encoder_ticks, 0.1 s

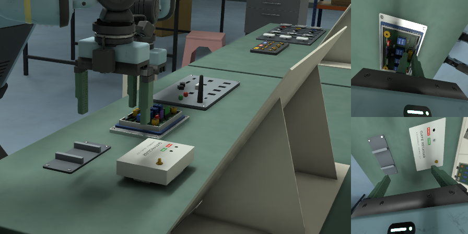R joints 133 39 -96 78 -83 92 -54, 610 -268 114, 1 0 -100, 100 5 1, 109. L joints 132 10 -102 87 -80 79 -12, 515 -7 52, 0 -1 -100, -100 -6 0, 13. Torso joints 326. Base. Camera 1104 -1095 412, -39 87 -30, 90 43 5
3561,2491,956,2939,1109,3092,1435,109,3552,2162,882,3036,1140,2949,1912,13,326,0,0,2048

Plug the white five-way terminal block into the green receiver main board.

3561,2491,956,2939,1109,3092,1436,109,3570,2184,895,3051,1153,2967,1906,20,326,0,0,2048
